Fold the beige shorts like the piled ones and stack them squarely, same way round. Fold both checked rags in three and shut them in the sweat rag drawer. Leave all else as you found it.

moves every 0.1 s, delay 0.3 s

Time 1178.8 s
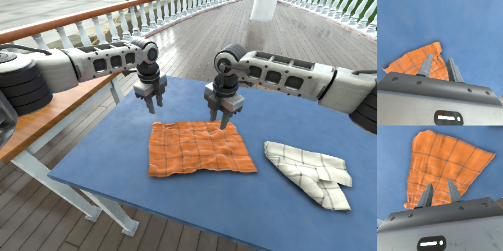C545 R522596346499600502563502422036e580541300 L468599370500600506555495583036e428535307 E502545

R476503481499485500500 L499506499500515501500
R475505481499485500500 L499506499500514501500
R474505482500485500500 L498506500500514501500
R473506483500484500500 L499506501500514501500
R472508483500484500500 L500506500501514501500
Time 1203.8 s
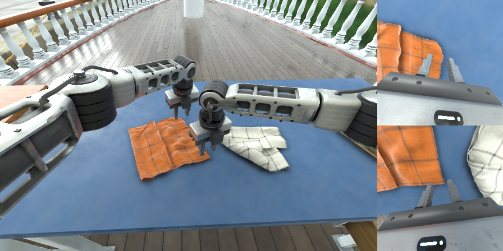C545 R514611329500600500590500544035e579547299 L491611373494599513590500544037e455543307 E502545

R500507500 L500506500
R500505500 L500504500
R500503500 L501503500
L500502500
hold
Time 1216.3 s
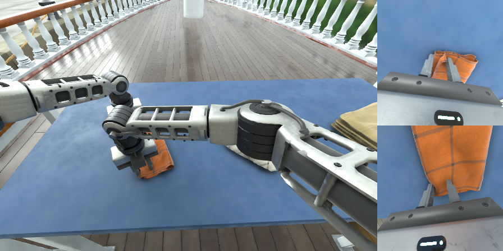C545 R463618316504600502590496543030e530551298 L445618360502600505590496543030e407543299 E502545

R499503500500500501495 L499503499499500501495
hold
hold
R500503499500500500494 L498503499499500500495
hold
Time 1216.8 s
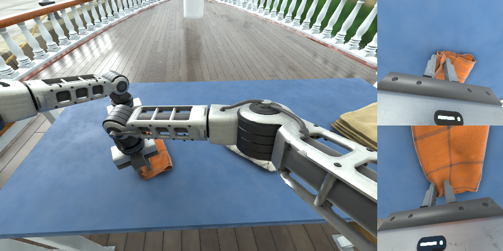C545 R463618316504600502590496543020e530551298 L445618360501600505590497544020e407543299 E502545

hold
R500503500499500501493 L499503499500500500492
R500503500499500500493 L499503499500500500492
hold
hold
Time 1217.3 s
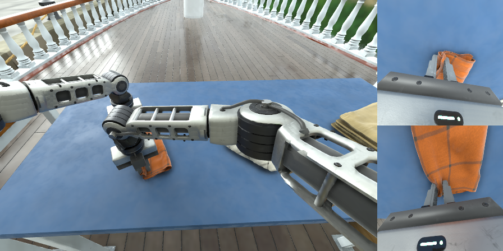C545 R463618316504600502590496543007e530551298 L445618360501600505590497544009e407543299 E502545

hold
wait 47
R501498500 L500499500498500500500
R502492500 L501494500498500499500e501494501
R502487501500500499495 L503489501498500498500
R503484502 L503484502498500498495
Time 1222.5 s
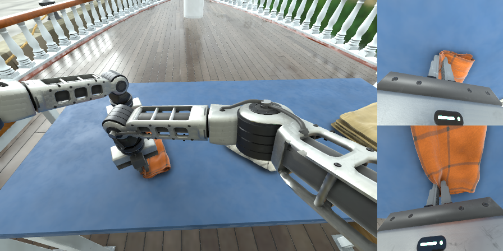C545 R463618316504600502590496543006e530551298 L445617360502600505590496544008e407543299 E502545

R504482502501499499500 L504482502499499498500
R506480503501498498500 L505480503500498498500
R507478503501498498500 L505477503501498498500
R508476504 L506476504
R509475505500499498500 L507475504501498499500
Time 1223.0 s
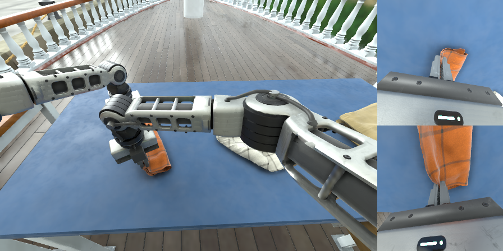C545 R465610317505600502589494544003e532548300 L447610360505600502589495545004e407540299 E502545

R510476505500498498500 L508476503501498498500
R511478504501498498500 L507478503
R512480504501497498500 L507480502500498498500e502489502
R514483503501495499500 L508483500500495498500
R515485502501492500500 L509485499500492499500
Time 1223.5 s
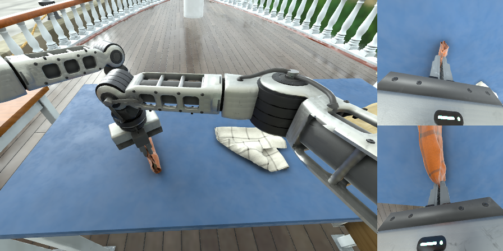C545 R470597319508600504588491547003e536540302 L450597362508600504588491547004e407535299 E502545

R518485502501490499500 L509486497500490499500
R520486502501491499500 L510486495500490499500
R522487502501491500500 L509487494500491499500
R524488502500490500500 L510488492500491499500
R525489502500490499500 L510489491500490499500
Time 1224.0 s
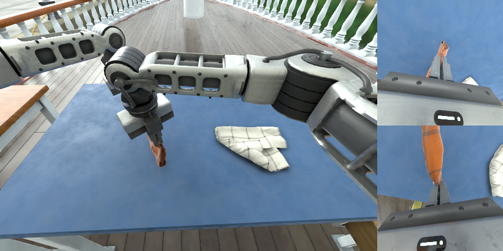C545 R479587320509599507581488558003e544534304 L455588361510599505580489558004e408530300 E502545

R524489502501491499500 L510489491500490498500
R524490502501491500500 L510490491500491498500
R524492502501490500500 L510491490500491499500
R523493502501490500500 L511492490500490499500
R521493502501490499500 L510493490500490499500
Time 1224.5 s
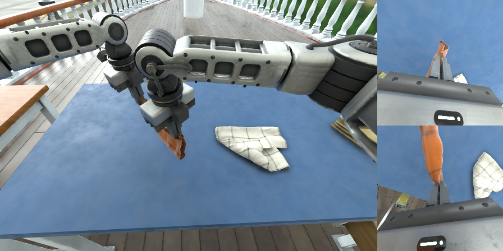C545 R492581322508599510569487571003e557530305 L460581357511599507568487572004e407527299 E502545

R519494503501490499500 L509494490500490499500
R518495504501489500500 L509495490500489499500e499494499
R518495504500488501500 L509496490500488499500e501493500
R518496504500488500500 L509496490500488499500
R517496505501488500500 L509496489500488499500
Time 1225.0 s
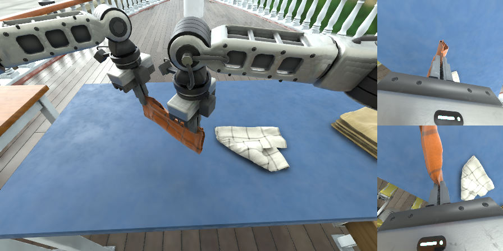C545 R504577323506599514554485583003e570528303 L466577351511599509553486583004e406525298 E502545

R516495505501488500500 L509496488500488499500
R516496505501488500500 L509496488500488499500
R516497506501487500500 L509496488500488499500
R515497507501488501500 L509497487500488499500
R515497506500488501500 L509497486500487499500
